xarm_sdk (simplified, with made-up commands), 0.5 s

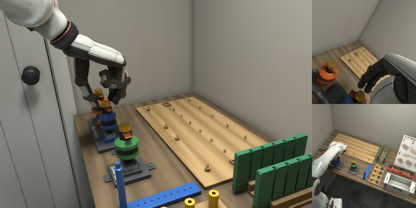R 511 -53 987, 5 6 -100, 99 -12 4, 35, tips 21 40 176, 34 96 178, 9 95 177, -14 58 85, -31 57 77. Camera 155 -610 1228, 65 66 -38, 69 -72 -5
arm.set_servo_cartesian([511.5, -52.8, 986.7, 177.7, -3.9, 83.2])
arm.set_gripper_position(216)
arm.move_thumb(20.6, 39.5, 176.2)
arm.move_index(33.9, 95.5, 178.3)
arm.move_middle(8.8, 95.2, 177.2)
arm.move_ring(-14.3, 58.4, 85.0)
arm.move_little(-31.2, 56.6, 76.8)

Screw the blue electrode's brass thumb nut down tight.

arm.set_servo_cartesian([512.5, -54.2, 986.1, 177.8, -3.6, 103.9])
arm.set_gripper_position(221)
arm.move_thumb(21.6, 38.1, 176.2)
arm.move_index(33.7, 95.0, 178.4)
arm.move_middle(8.7, 94.9, 177.4)
arm.move_ring(-14.3, 57.8, 92.5)
arm.move_little(-30.7, 56.2, 82.3)
